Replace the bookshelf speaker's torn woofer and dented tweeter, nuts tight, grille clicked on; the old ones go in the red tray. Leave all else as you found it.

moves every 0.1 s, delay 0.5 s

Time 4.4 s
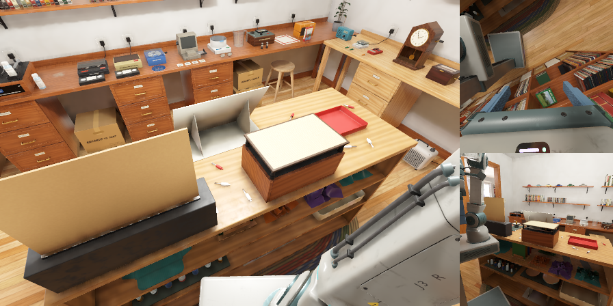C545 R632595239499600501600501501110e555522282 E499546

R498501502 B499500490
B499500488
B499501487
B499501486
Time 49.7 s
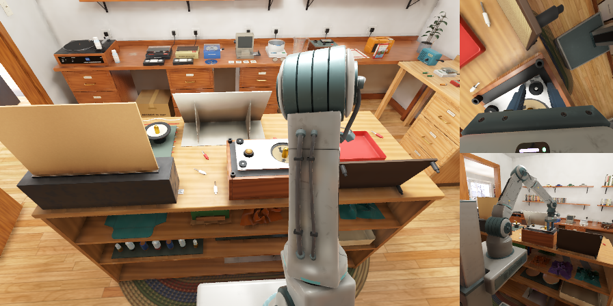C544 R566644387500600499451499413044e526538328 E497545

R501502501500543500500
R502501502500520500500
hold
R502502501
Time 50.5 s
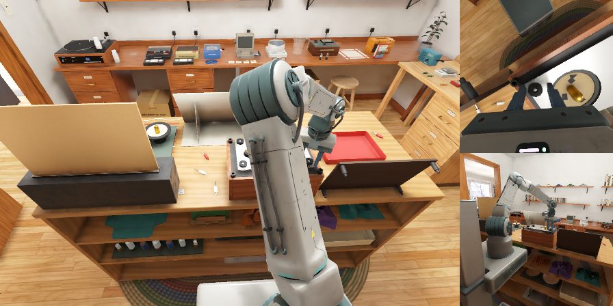C544 R566644387500600500409500541044e511546334 E497545

R503502501500500500460
R503502501500500500460
R502501501499500500465
hold
R502501501500498500500
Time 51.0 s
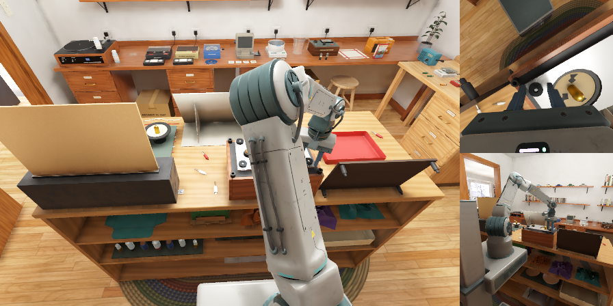C544 R566644387500600500409500541044e511546334 E497545

R502501501500480500500
R502501501500458500500
R502501501499442500500
R501501501499438500500
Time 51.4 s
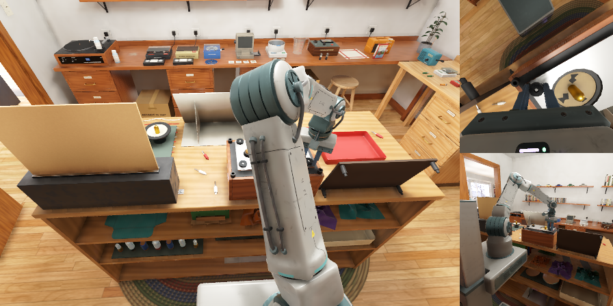C544 R567644387500600499409500540029e512546334 E497545

R502501501500437500500
R501501501500437500500
R501501501500437500500
R501501501499437500500
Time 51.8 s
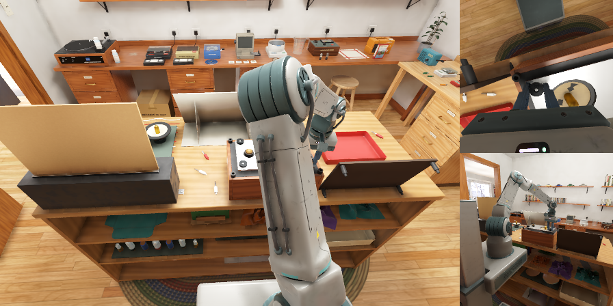C544 R567644387500600500400500505029e515544333 E497545

R501501501499437500500
R501501501499437500500
R501501500499437500500
R501501500499437500500
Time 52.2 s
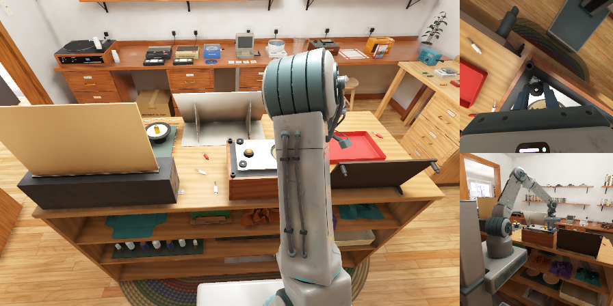C544 R567644387500600500432500427029e523540329 E497545

R501501500499437499500
R501501500499437499500
R501501500499437499500
R501501500499437499500
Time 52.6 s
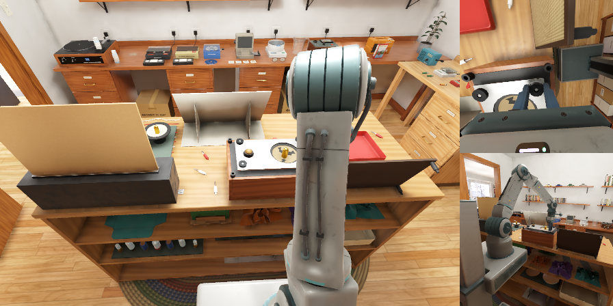C544 R567644387500600500512500401029e530537326 E497545

R501501500499437499500
R501501500499437499500
R501501500499437499500
R501501500499437499500e510496491
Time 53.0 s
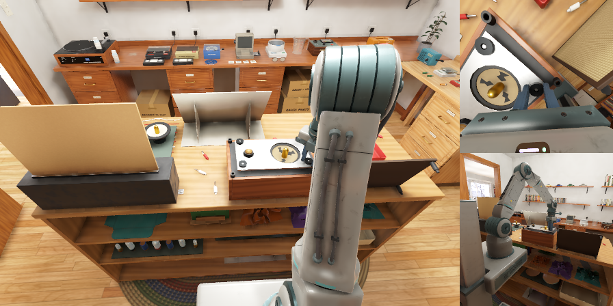C544 R567644387500600500583500445029e537535324 E497545

R501501500499437499500
R502501500500437499500
R502501500500437500500
R501501500500437500500
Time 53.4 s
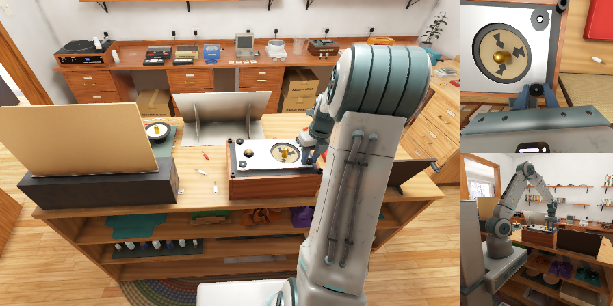C544 R567644387499600500596500528028e543535321 E497545

R501501500500437500500
R501501500500437499500
R501501500500438499500
R501501500500438500500
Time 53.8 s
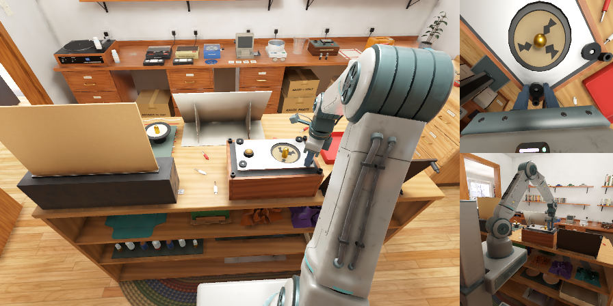C544 R567644387500600500540500591028e548535320 E497545

R501501500499437500500
R501501500499438500500
R501501500499456500500e516501491
R501501500499480500500
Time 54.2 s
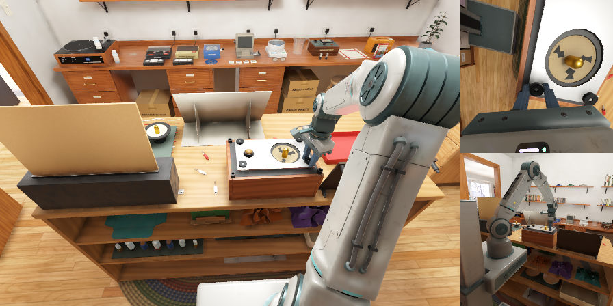C544 R567644387500600500456500590028e554535318 E497545

hold
hold
R501501500500501500514
hold
